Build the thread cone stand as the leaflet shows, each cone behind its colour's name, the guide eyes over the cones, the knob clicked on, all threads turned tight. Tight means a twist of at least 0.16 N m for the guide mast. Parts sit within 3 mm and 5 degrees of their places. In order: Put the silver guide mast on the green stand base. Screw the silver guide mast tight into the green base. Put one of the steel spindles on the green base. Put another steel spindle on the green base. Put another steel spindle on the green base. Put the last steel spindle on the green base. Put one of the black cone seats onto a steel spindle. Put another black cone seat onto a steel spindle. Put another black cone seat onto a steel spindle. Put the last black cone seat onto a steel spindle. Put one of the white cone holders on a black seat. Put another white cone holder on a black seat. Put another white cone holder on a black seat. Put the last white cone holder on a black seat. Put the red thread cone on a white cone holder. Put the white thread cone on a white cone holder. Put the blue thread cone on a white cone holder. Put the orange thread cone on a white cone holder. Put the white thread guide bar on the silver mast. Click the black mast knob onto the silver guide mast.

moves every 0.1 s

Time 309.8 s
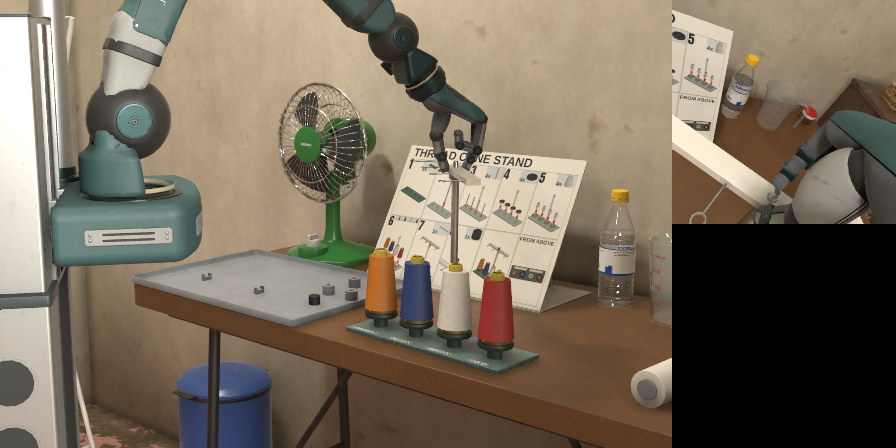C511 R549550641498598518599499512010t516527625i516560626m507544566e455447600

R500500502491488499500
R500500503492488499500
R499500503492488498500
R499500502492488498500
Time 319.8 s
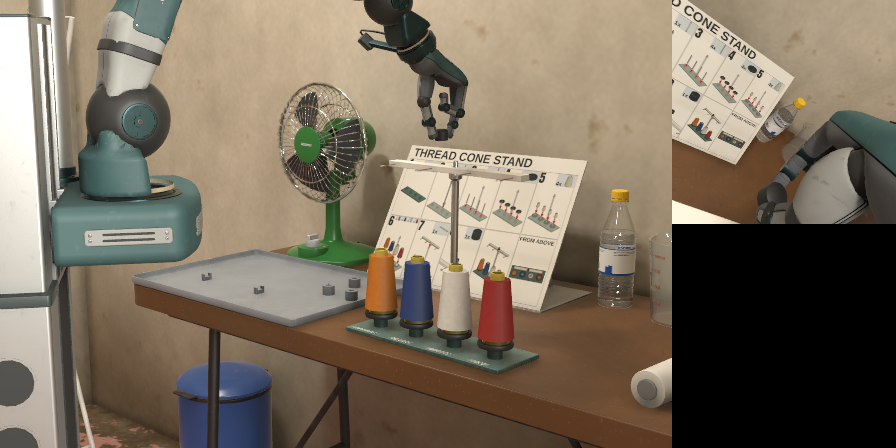C511 R545536652500600500590500544008t515529624i515560625m506544563e451446601

R512489460500508500500
R511508467499507500500
R507522479499504500500
R503526490
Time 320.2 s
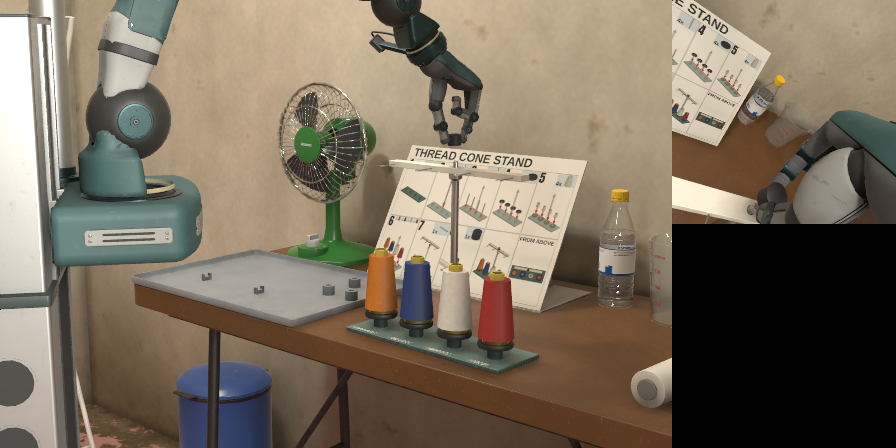C511 R548540641500600500593500537008t515529624i515560625m506544563e450445598

R501517496
R501507498
hold
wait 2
R500501500t502520493i503481493m500501500
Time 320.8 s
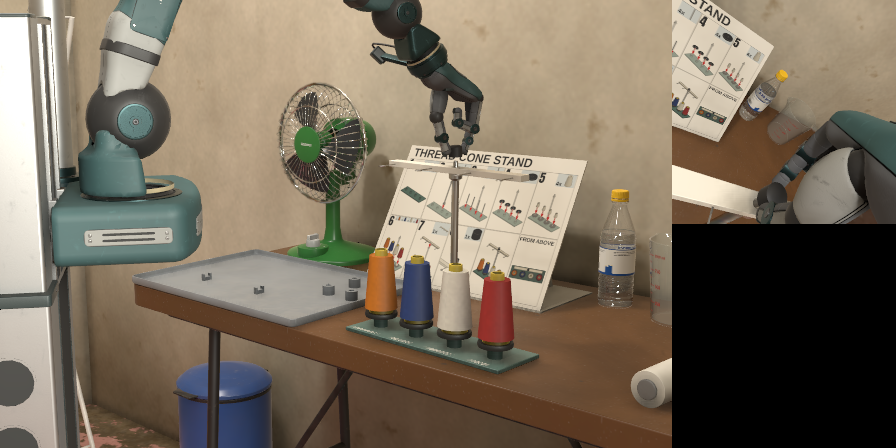C511 R549543641500600500593500537008t515529624i515560625m506544563e452446599

R501503501t503523492i504479492
R501505501i504478492
R501506500i504478491
R500506500
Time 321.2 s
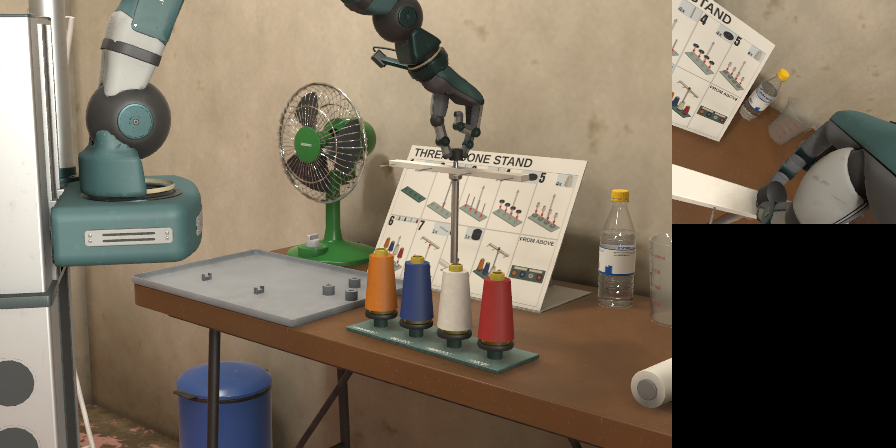C511 R549545641500600500593500537007t515530624i518561626m506545563e453446600

R500505500
R500505500
R500506500
R500506500
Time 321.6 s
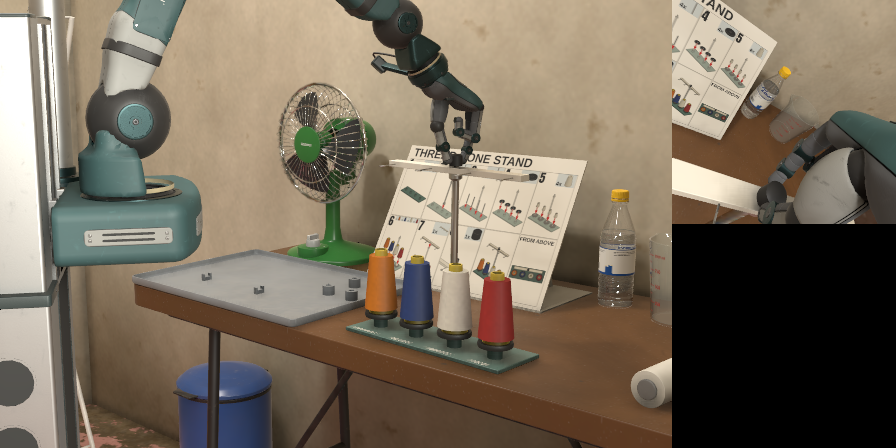C511 R549547641500600500593500537007t514530624i519560626m506545563e455447600

R500505500
R500505500t506522492
R500505500
hold
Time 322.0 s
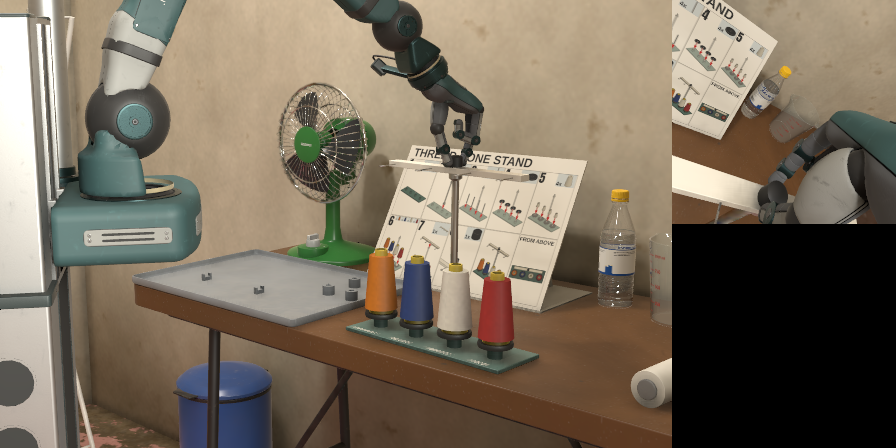C511 R549548641500600500593500537007t513530624i519559625m506545563e455447600

hold
R500503500t508522492
R500501500
R500499500
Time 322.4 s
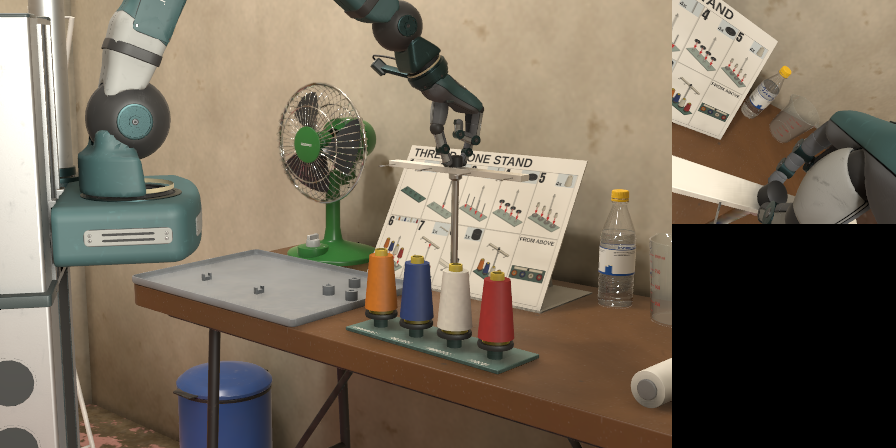C511 R549548641500600500593500537007t514530624i519560626m506545563e455447600

R500498500500501500500
hold
R500498501
hold
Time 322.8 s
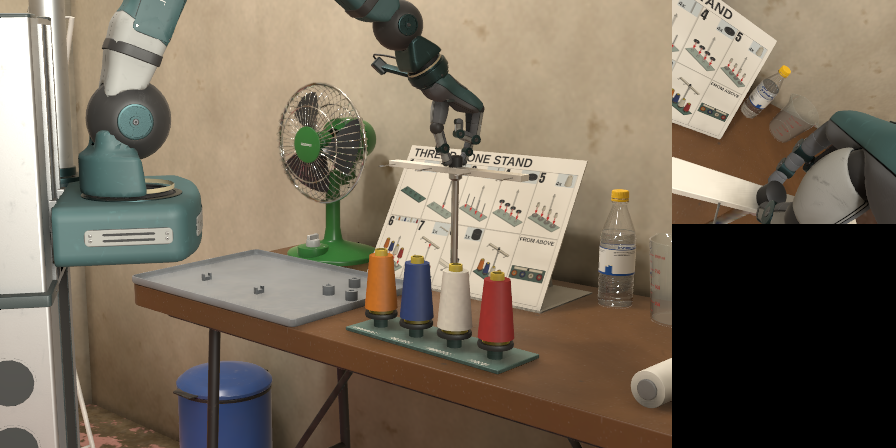C511 R549547641500600500593500537008t515530624i519560626m506545563e455447600

Rt507523492
hold
R500497501
R500496501
Rt508523492
